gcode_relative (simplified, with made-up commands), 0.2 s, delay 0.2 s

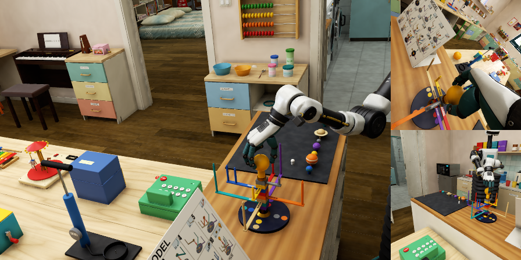R 647 -200 232, 1 1 -100, 97 -23 1, 49, tips 14 14 124, 24 76 126, 6 81 126, -10 43 56, -22 42 51. Base. Camera 1170 646 894, -31 -83 -46, -90 41 -13

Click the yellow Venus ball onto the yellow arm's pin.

G91 G1 X-0.2 Y-0.4 Z8.3 A0.0 B0.0 C0.0 S69.2
M100 (index) 0.0 -1.7 1.0
M100 (middle) 1.1 -3.2 -0.1
M100 (ring) 0.1 -0.9 3.1
M100 (little) 0.8 -2.6 4.1
